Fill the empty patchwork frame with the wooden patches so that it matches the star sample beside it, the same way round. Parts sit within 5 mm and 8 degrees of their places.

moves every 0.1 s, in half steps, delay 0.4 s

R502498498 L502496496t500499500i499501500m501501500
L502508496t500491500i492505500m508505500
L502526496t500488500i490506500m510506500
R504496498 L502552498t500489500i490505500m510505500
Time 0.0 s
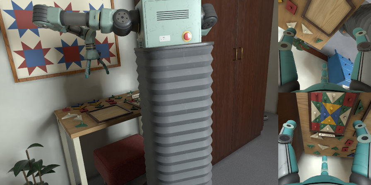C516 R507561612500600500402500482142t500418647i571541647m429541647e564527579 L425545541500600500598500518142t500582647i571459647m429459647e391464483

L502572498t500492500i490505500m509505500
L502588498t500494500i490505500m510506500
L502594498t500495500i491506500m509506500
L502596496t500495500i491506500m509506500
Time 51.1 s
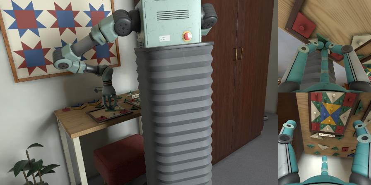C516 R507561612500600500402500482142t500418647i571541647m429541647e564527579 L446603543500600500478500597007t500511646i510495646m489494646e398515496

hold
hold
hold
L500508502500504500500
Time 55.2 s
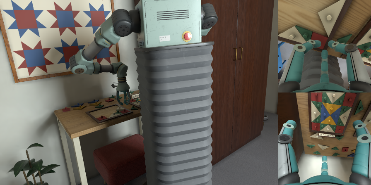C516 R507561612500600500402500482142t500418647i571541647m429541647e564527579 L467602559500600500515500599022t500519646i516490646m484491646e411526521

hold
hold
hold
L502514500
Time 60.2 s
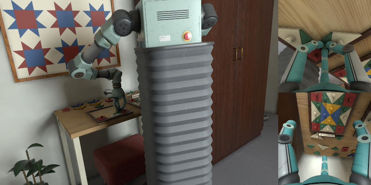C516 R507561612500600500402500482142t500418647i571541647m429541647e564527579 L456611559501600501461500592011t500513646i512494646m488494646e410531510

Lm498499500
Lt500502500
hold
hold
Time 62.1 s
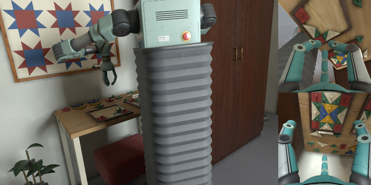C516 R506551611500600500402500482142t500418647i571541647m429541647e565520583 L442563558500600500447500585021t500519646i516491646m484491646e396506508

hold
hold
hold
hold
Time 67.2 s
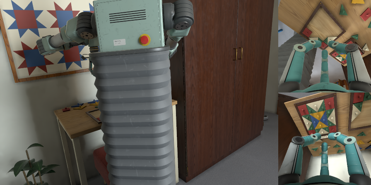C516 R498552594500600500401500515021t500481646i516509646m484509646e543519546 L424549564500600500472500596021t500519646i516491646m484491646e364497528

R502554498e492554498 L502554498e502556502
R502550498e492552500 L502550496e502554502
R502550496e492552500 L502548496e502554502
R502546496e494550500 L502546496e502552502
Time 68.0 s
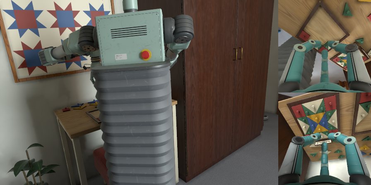C516 R498569594500600500401500515021t500481646i516509646m484509646e542535546 L424567564500600500472500596021t500519646i516491646m484491646e364512528

R502548496e494552500 L500550498e502554502
R502548496e494550502 L500548498e502554502
R502548496e494550500 L500548498e502554502
R502546498e494548502 L502546498e502550502
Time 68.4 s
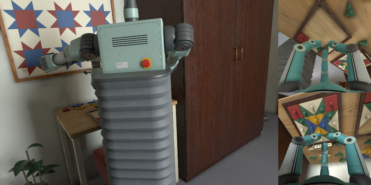C516 R498578594500600500401500515021t500481646i516509646m484509646e542543546 L424575564500600500472500596021t500519646i516491646m484491646e364521528

R502548498e494550500 L502548498e502552502
R502544498e496548502 L502544498e502550502
R502536496e498542506 L502536496e502548504
R502522496e498528506 L502522496e502534504
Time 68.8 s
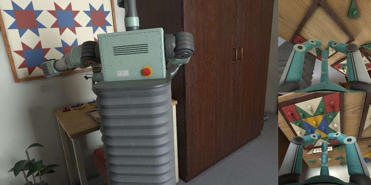C516 R498586594500600500401500515021t500481646i516509646m484509646e542552546 L424584564500600500472500596021t500519646i516491646m484491646e364530528

hold
hold
hold
hold
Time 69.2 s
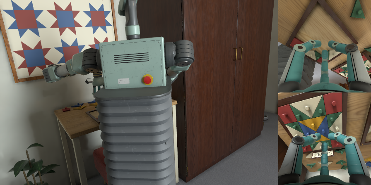C516 R498594594500600500401500515021t500481646i516509646m484509646e542560546 L424591564500600500472500596021t500519646i516491646m484491646e364538528

hold
hold
L482500508
L456498515
L420498531
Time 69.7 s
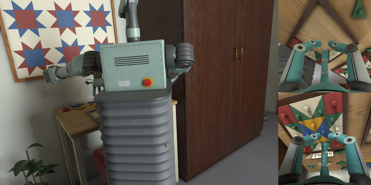C516 R498595594500600500401500515021t500481646i516509646m484509646e543562547 L424592564500600500472500596021t500519646i516491646m484491646e364540528

L391498540
L373498548
L365498550
L363496552
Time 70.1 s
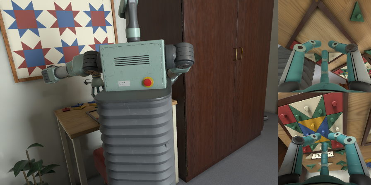C516 R498595594500600500401500515021t500481646i516509646m484509646e543562547 L420592566500600500473500596021t500519646i516491646m484491646e363539527

R502498498 L363498552
L363498552
L363502552
L363514552
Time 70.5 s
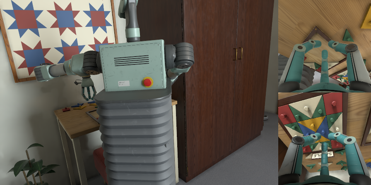C516 R498595594500600500401500515021t500481646i516509646m484509646e543562547 L396592575500600500472500596021t500519646i516491646m484491646e357533517

L363528552
L367542550
L375546546
L401542537
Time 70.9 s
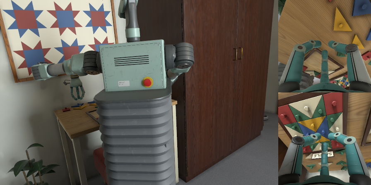C516 R498595594500600500401500515021t500481646i516509646m484509646e543562547 L375593583500600500472500596021t500519646i516491646m484491646e356532515

L428532527
L460518513
hold
hold
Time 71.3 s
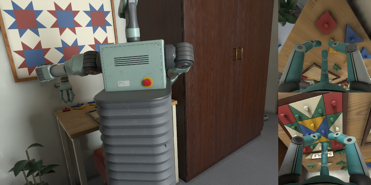C516 R498595594500600500401500515021t500481646i516509646m484509646e543562547 L353600592501600500472501596021t500519646i516491646m484491646e359534521

hold
hold
hold
hold
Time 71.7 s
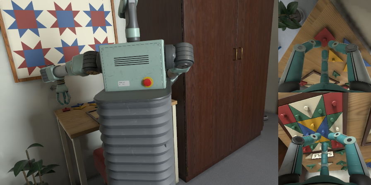C516 R498595594500600500401500515021t500481646i516509646m484509646e543562547 L346603595500600500472500596021t500519646i516491646m484491646e362537526

L500496496
L498496496
hold
L500496496
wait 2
L504514498
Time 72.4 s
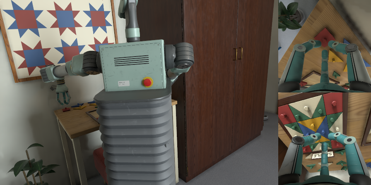C516 R498595594500600500401500515021t500481646i516509646m484509646e543562547 L345603595500600500472500596021t500519646i516491646m484491646e362537526

L506532498
L508544498
L506546498t500497500i497501500m503501500
L504534498i496502500m504502500
L502522496t500496500
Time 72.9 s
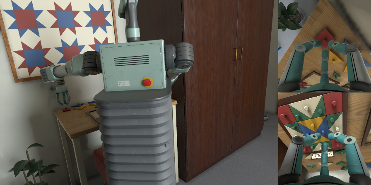C516 R498595594500600500401500515021t500481646i516509646m484509646e543562547 L345605595500600500472500596021t500519646i516491646m484491646e362538526

L502508496t500496500i496502500m504502500
Li496502500m504502500
Lt500496500i496502500m504502500
L502494498t500501500i499501499m500500499
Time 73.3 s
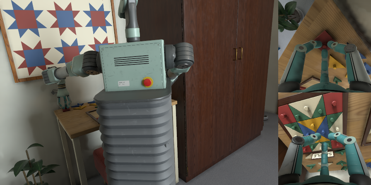C516 R498595594500600500401500515021t500481646i516509646m484509646e543562547 L346612595500600500472500596015t500516646i513492646m487493646e363541527

L502480498t500497498i495503497m504502497
L504464496t500494497i491505495m508505495
L514446490t500492496i490506494m510506494
L528436482
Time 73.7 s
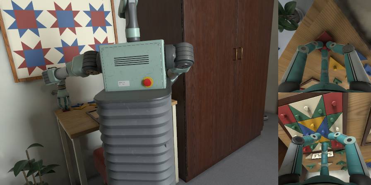C516 R498595594500600500401500515021t500481646i516509646m484509646e543562547 L346613595500600500472500596010t500513647i511494647m489494647e363541527

L561442467500498500500m509505495
L593456449500496500500
L619474436500496498500
L631486430500494498500
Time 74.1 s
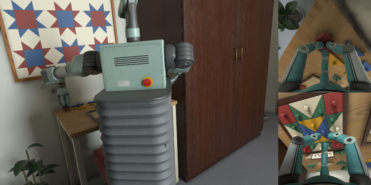C516 R498595594500600500401500515021t500481646i516509646m484509646e543562547 L347607594500600500472500596008t500513646i510494646m490494645e362539526

L637494428
L639498428498494498500
L639500426498494498500
L637502428500494498500
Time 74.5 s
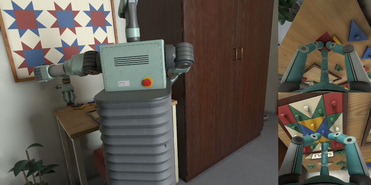C516 R498595594500600500401500515021t500481646i516509646m484509646e543562547 L362601587499600500471499596008t500513646i510494646m490494645e357534517

L633508430500494500500
L625510434
L603510446498496498500
L575506459
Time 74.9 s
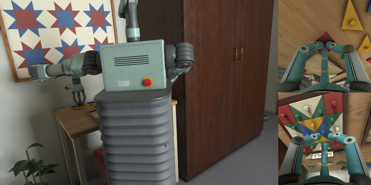C516 R498595594500600500401500515021t500481646i516509646m484509646e543562547 L387601573500600500467500594008t500513646i510494646m490494645e355533512

L542504477500498498500
L520500486
hold
Lm508506496
